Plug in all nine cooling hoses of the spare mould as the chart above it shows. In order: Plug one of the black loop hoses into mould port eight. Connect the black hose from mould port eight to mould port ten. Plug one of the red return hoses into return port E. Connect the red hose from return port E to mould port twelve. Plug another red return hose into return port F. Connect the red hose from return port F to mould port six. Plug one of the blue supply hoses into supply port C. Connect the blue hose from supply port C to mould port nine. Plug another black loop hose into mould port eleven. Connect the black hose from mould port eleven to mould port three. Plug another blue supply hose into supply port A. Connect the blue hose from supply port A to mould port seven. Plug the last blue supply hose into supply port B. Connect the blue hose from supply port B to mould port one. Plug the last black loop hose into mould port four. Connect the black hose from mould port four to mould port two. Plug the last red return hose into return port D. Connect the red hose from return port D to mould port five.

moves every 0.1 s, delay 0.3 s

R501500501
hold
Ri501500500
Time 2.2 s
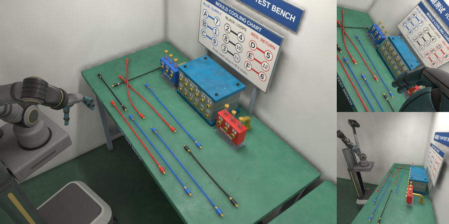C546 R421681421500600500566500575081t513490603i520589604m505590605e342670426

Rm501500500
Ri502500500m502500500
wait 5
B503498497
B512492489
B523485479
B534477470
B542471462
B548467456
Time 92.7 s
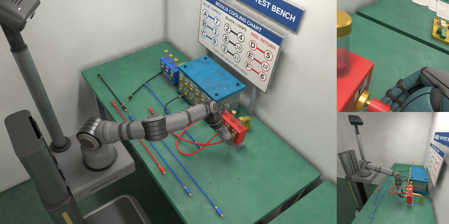C546 R567774467526590535544521413011t513526604i521550606m505548605e485704424

R505500512500503500500t503525490i498485494m499489494
R507500513t504526489i498484494m500488494
R509501514501502499500
R509500514
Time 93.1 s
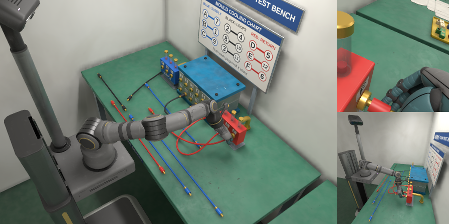C546 R568774468526590534542521412010t511526604i520550606m504548605e486704425

hold
hold
hold
R502501505501498500500
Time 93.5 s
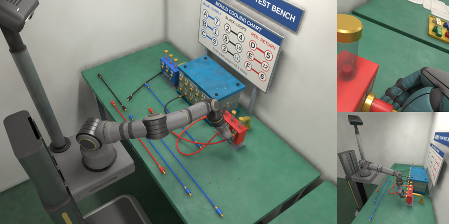C546 R569774469528590533538521410009t510529603i522551606m505549605e486706428

R499501499500499500500
R497500498500499500500
R497500498t504518493i496487495m500489495
Rt500507498i498496499m500497499
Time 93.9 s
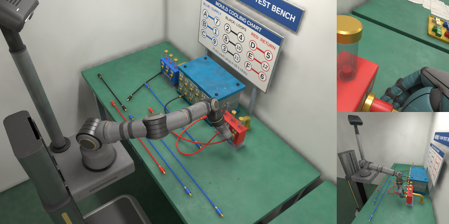C546 R569774469528590533538521410009t510529603i522551606m505549605e487706429

Rt499500500i500501500m499501500
Rt498499500i500501500m499502500
Rt499499500i500502500m499502500
Rt499498499i500502499m500502499
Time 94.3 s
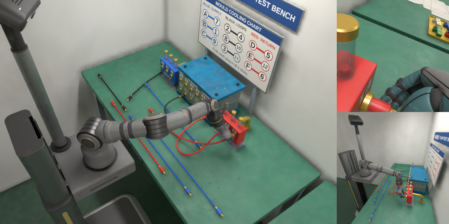C546 R568774469528590533539521410011t511527604i522552606m506550606e486704427

Rt500495499i500506499m500506499
Rt501492500i499507499m500508499
Rt502494501i498505500m500506500
Rt502497501i498501500
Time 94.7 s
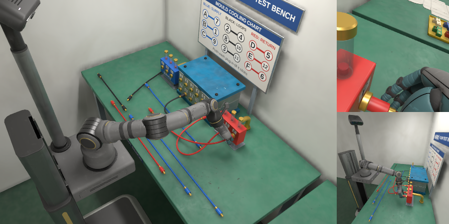C546 R568774469527590533539521410015t510526604i522554606m505552606e486704427

R499497499
R496484495
R490470489
R482464482
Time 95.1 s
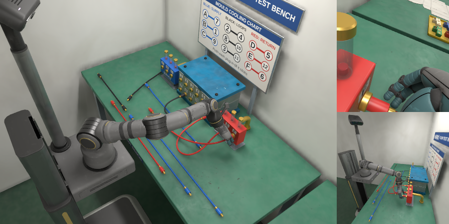C546 R568774468527590533539521410028t512519604i521560606m505559605e486704427

R474467478e480471471
R468476475
R465485475
R474493483
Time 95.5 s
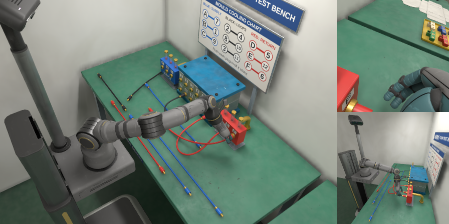C546 R564765464528590533539521410027t512519604i520559606m505559605e483698422

hold
R497500498
hold
hold
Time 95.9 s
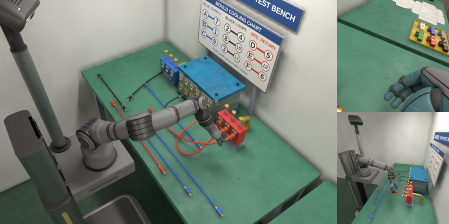C546 R553759457528590533539521410027t512519604i520559606m505559605e474688412

R500499500
hold
R500499500
R500499500
hold
R500499500
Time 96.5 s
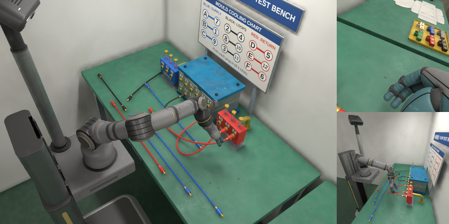C546 R553759456527590533539521410027t512519604i520559606m505559605e474688412

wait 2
B500503500
B500512500
B500525500
B500538500
B500548500
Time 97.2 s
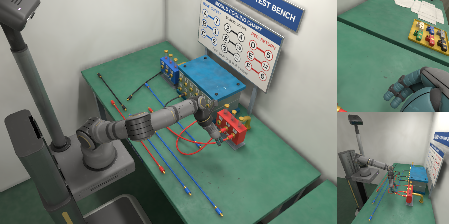C546 R552759457527590533539521410027t512519604i520559606m505559605e473688412

B500555500
B500560500
B500563500
B500562501
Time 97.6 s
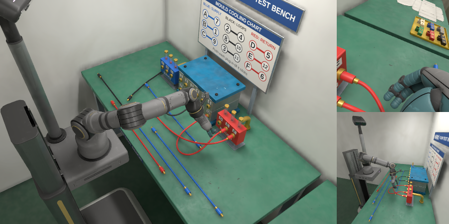C546 R544759469527590533539521410027t512519604i520559606m505559605e465688425

B500557501
B500550500
B500540500
B500528500
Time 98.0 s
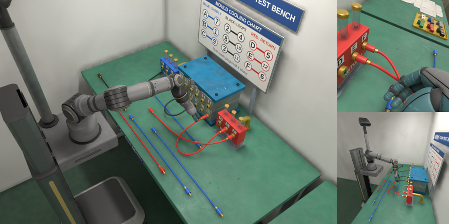C546 R528759495527590533539521410027t512519604i520559606m505559605e451688447

B500515500
hold
hold
hold
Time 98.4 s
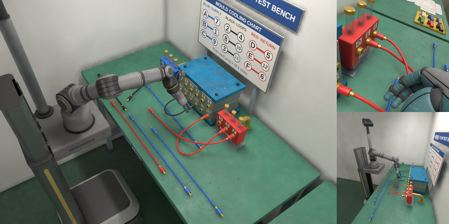C546 R520759508527590533539520410027t512519604i520559606m505559605e442688462

hold
R494503504499495500500
R488508506498489499500
R482511508497483498500
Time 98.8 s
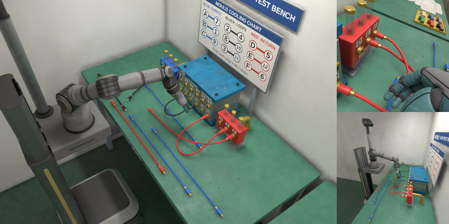C546 R520759508527590533539521410027t512519604i520559606m505559605e441688463

R480512510497480498500
R480512510497478498500
R481512510497478498500
R481511509497478498500e492498490
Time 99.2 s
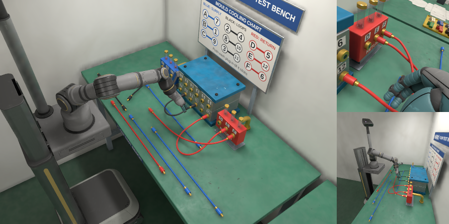C546 R516761510525591534549518415027t512519604i520559606m505559605e439687462

R481511509497478497500e493499490
R482510510497477497500e493499490
R482510510497477497500
R483509509498478497500
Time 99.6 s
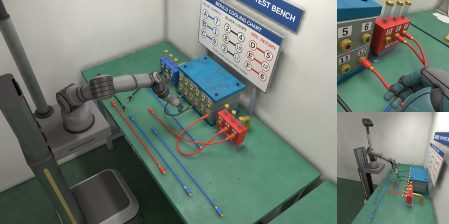C546 R508766514517592536573513433027t512519604i520559606m505559605e436685459

R482509509498478497500
R482508509499478496500
R482507510499478496500e493502489
R481506509499478496500e494504488
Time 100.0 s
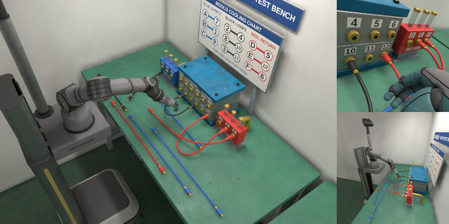C546 R501770517511593536590507456027t512519604i520559606m505559605e434684456

R481506509499478496500e494504488
R481505510499478496500e494504489
R481505510500478496500
R481505510500478496500
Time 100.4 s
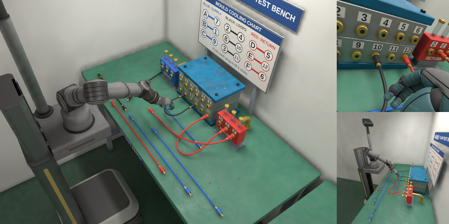C546 R495772520506593537598502479027t512519604i520559606m505559605e431684452

R481507510501478496500
R481510510501478496500
R482512510501478496500
R483517509501478496500
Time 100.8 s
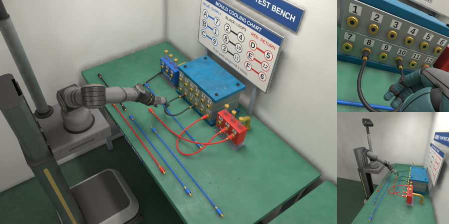C546 R487774524500593537599496510027t512519604i520559606m505559605e429686448

R484521509501478497500
R486521507502481497500
R489518506501484498500
R493511503501491498500
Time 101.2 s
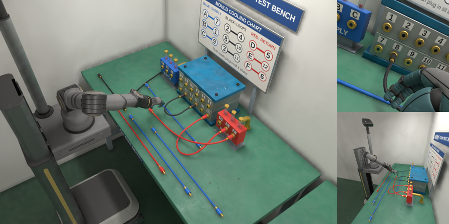C546 R480780528495593537593491537027t512519604i520559606m505559605e429691444

R497505502
R500501500500499500500
hold
hold
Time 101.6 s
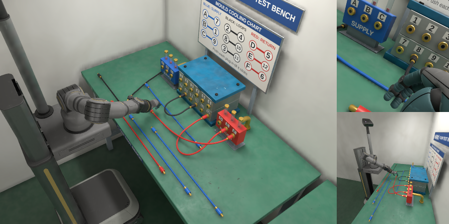C546 R476785530491593537584488552027t512519604i520559606m505559605e431698442

R500511505502498501500
R499521509503496502500
R498526510
R498522509501498501500
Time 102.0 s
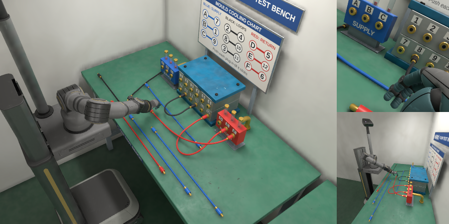C546 R476786530491593537584488553027t512519604i520559606m505559605e432698442

R498513506
R499506503
Rt500503500i500496500m501497500
Rt500508500i500494500m501492500
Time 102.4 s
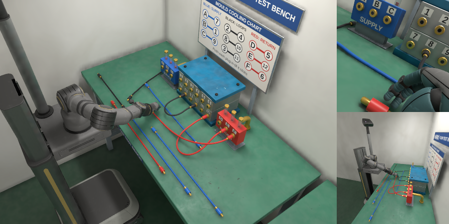C546 R476794533487591539582488556027t512519604i520559606m505559605e435707441

Rt500510500i500494499
Rt499504501i500493500m500495500
Rt499498500i500496500m500499500
Rt499504498i499496499m499496498
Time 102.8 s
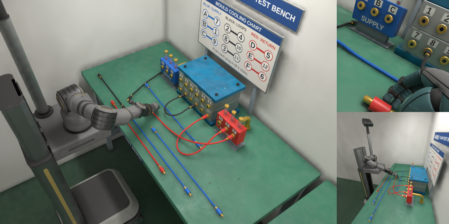C546 R475794533487591539582488556018t514524604i520555606m506554605e436708441

Rt500512496i498494498m499493497
Rt501518494i498492497m499491496
Rm500493497
Rt501517494i498490496m500493497
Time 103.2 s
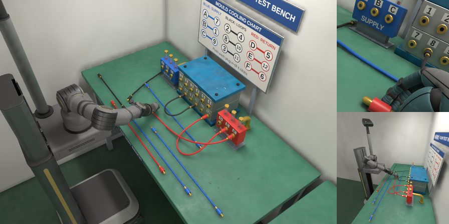C546 R475794534487591539582488556014t514525604i520552606m505552605e436709441

hold
hold
R500492501500502501500
R501482500500504501500e495484501
R504471498499508501500t500514495i499491497m500494498e491474502
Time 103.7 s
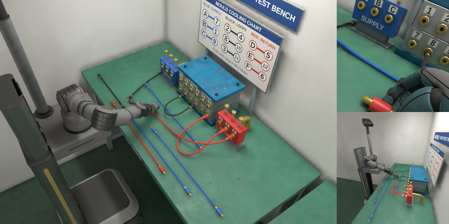C546 R475794534487591539582488556011t514527604i520552605m505550604e436709441

R509467494499511502500t500511496i499493498m500496499
R515470491498516503500
R521476488498519504500i499493498m499495498
R524481487498521504500
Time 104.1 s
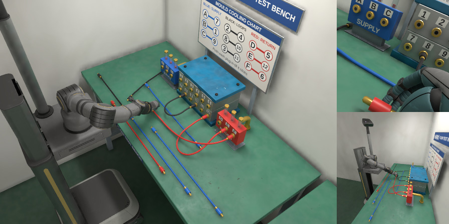C546 R476789533488591539585489552011t514527604i520552605m505550604e435704442

R526484486499521504500
R526486486499521504500e497484510
R526487486499521504500
R526487485499521504500
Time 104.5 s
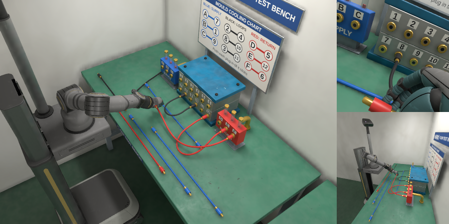C546 R481780530492592539593493535012t513527604i520552605m505551605e431693445

R526487485499522504500
R526486485499522504500
R526486486499521504500
R526486486500521504500e502491513
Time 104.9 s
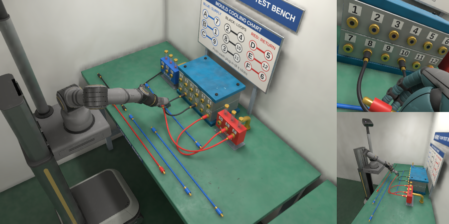C546 R492775524498592539600499507011t513527604i520552605m505551605e431686450

R526486487500521504500e504496510
R526486487501521504500
R526485487501521503500
R526485488501521503500
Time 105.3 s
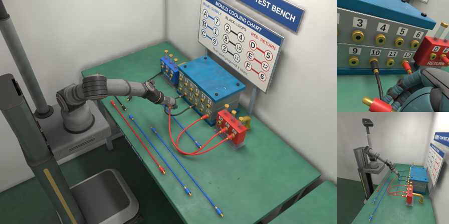C546 R501770519504592539598504480011t513527604i520552605m505551605e431681456

R526485488501522503500
R526485488502522504500
R526486488502521504500
R527487488502521503500t502512497i498492498m500494498
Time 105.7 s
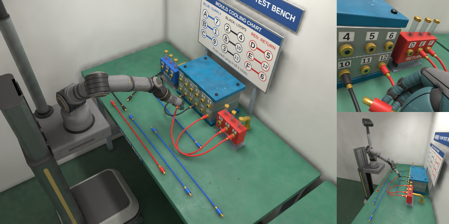C546 R511765514510592538589509455011t513527604i520552605m505551605e432681459

R527489489502521503500t502514495i498491497m500493497
R529495491503521503500t503516495i498490497
R530502493503520502500t503517494m500493497
R528511496502517502500
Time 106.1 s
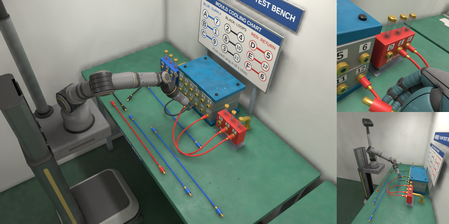C546 R519760510515592537575514435011t513527604i520552605m505551605e436683462

R524517499501514501500i499490496
R519518501501510501500
R515514501501508500500
R509508500
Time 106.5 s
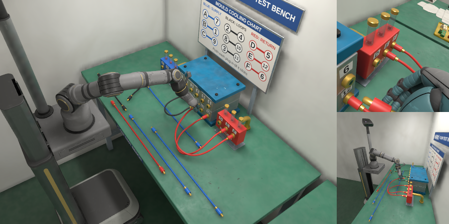C546 R531760506522591536554520418011t513527604i520552606m505550605e443689467

R504503500t501511497i498493498m500495499
hold
R500500500m500495498
Rt501512496
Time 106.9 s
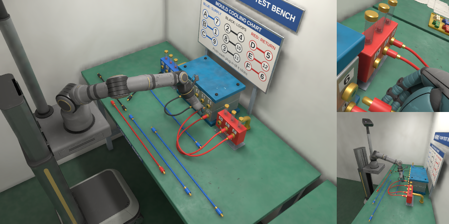C546 R537765507524591534544521413011t513527604i521551605m505550605e448695472

hold
hold
R503498502498500504500
R506497504496499507500
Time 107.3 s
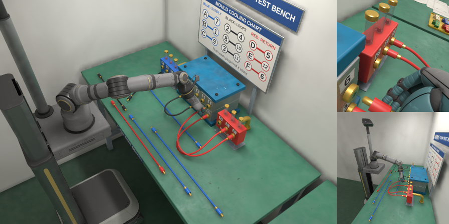C546 R537765507525591534544521413011t513527604i520552605m505550605e449696472

R505498504496499506500
hold
R500499500499500501500
hold
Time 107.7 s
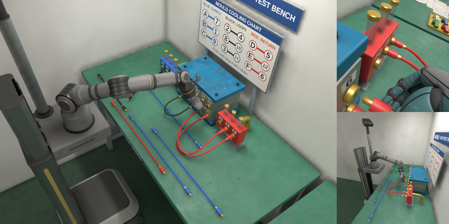C546 R538765507521592532543521412011t513527604i520552605m505550605e450697474

hold
R502499500
R503499501
R504500502
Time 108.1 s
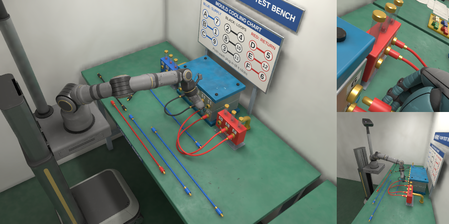C546 R539765507518593531543520412011t513527604i520552605m505550605e451698476

R504500503
R504500504
R504500504500501500500
R503499503
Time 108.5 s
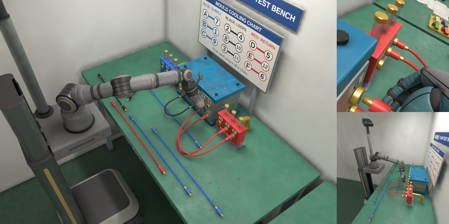C546 R540765508518593531543520412011t513527604i520552605m505550605e451699477

R502499502
Rt502513495i499492497m500494497
Rt503515495i499491497m500493497
Rt503517494i498490497m500492497
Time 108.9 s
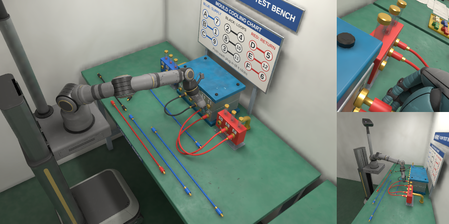C546 R541765509518594530542520412011t513527604i520552605m505550605e452701478

Rt503520492i498488496m499491496
R503500503t504523490i498487495m499489495
R504500504500501500500t504524490
R505500506i497486494
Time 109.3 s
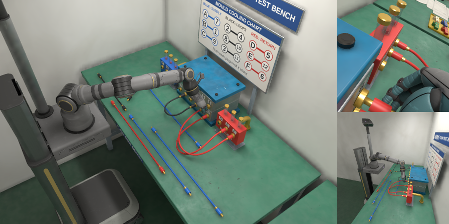C546 R541765509518594530542520412011t513527604i520552605m505550605e452701479

R506500507
R506501508500501499500
R507500508
R508500510501501499500
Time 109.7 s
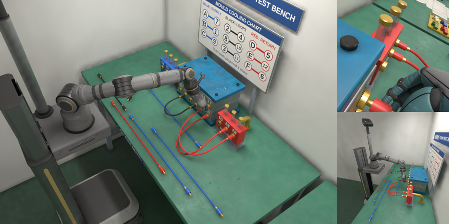C546 R542765510518594530541520411010t512528604i519551605m505550605e453702480

R509501511501501500500
R509501511t505523490i499487495m500487494
R507501510
R506501510
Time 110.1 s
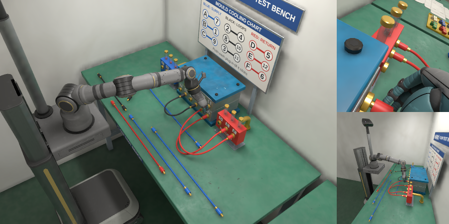C546 R543765510519594529540520410010t511528604i518552605m504551605e453703482

hold
hold
R502500504500500499500
R500500499500500500500
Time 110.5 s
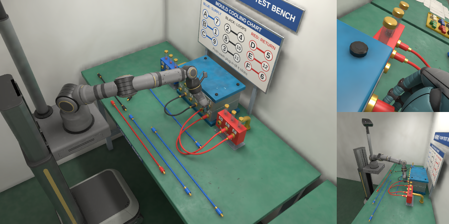C546 R544765511519594529538520410010t509530603i519552605m502552605e454705485

R499500497
R498499498t504517493i499489496m501490495
Rt501506498i500497499m500497499
R499499499t499500500i500501500m499501500
Rt499499500i499502500m499502500
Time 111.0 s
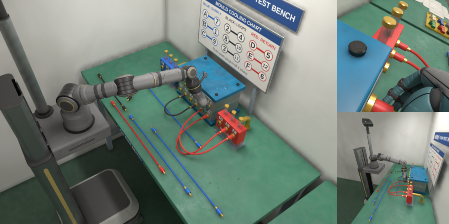C546 R543765511519594529538520410010t510529603i519552605m503551605e454704484

Rt499499500i499502500m499502500
Rt499499500i499502500m500502500
Rt500494500i500505500m500505500
Rt501493500i501504500m502505500
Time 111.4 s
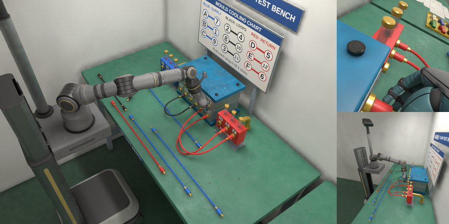C546 R543765510519594529538520410014t510527604i519554605m502553606e453704483

Rt502494501
Rt502497501i501501500m502502500
R500498500
R499487497t501500500m501500499
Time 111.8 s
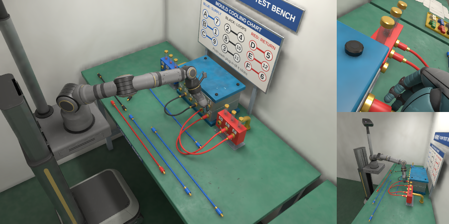C546 R543765510519594529538520410023t510522604i519558605m503557606e453703483

R497475493t501500500
R495467490
R492467492500499500500
R485480504499495500500
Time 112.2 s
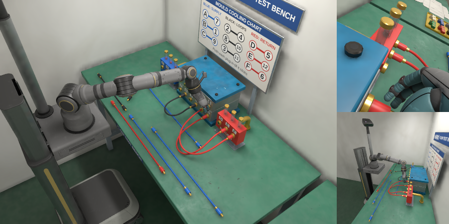C546 R543763510519594529538520410027t512519605i520559605m505559606e453703482

R477496519499489499500
R469508531498483498500e489482486
R466513535498480497500
R465515536498478496500
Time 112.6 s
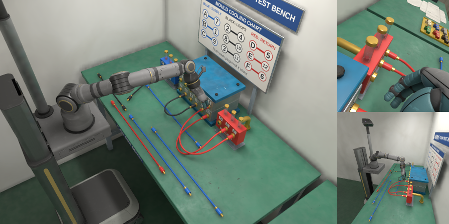C546 R540753508519594529540520410027t512519605i520559605m505559605e450696479

R467516535498478496500
R468515533498478496500
R469515532499478497500
R470515531499477497500
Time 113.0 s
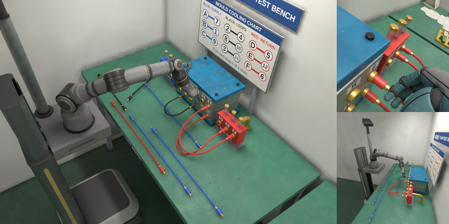C546 R529757520516594530560515421027t512519605i520559605m505559605e446689475

R470514530499477496500
R470514531500478496500e497498499
R470513531500478496500e499499499
R471511531500478496500
